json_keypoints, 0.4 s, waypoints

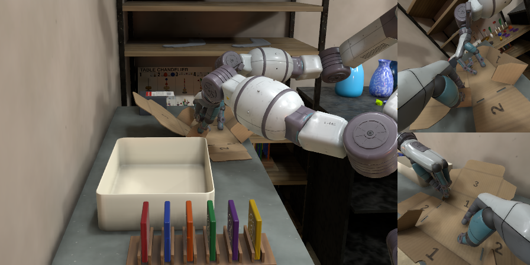R 742 -199 25, -23 35 -91, 88 47 -4, 17, tips 18 29 155, 23 78 155, 9 54 93. L 766 -55 58, 19 -20 -96, -35 90 -26, 0, tips 15 -58 149, 24 -74 156, 8 -55 79. Base. Camera 650 1312 504, 9 -94 -32, -100 -10 1
{"right": {"points": [769.3, -241.5, 133.9, 726.1, -208.0, 25.5, 758.4, -190.7, 24.2], "thumb": [17.7, 29.2, 154.5], "index": [23.4, 78.4, 154.9], "middle": [8.6, 54.2, 92.8]}, "left": {"points": [743.3, -31.4, 173.3, 762.1, -46.4, 55.3, 769.1, -64.4, 60.4], "thumb": [14.7, -57.8, 148.5], "index": [24.4, -74.1, 155.5], "middle": [8.5, -54.7, 79.0]}, "base": [0.0, 0.0, 0.000]}

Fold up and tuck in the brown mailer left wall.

{"right": {"points": [771.7, -242.7, 121.9, 736.0, -204.6, 13.3, 754.0, -194.9, 12.8], "thumb": [14.2, 43.6, 152.1], "index": [23.4, 78.0, 155.3], "middle": [8.5, 54.0, 92.5]}, "left": {"points": [744.4, -33.5, 145.6, 761.2, -49.9, 27.5, 768.2, -67.9, 32.7], "thumb": [24.2, -79.4, 139.2], "index": [30.2, -38.2, 139.6], "middle": [8.5, -55.6, 78.8]}, "base": [-0.2, 0.0, 0.000]}
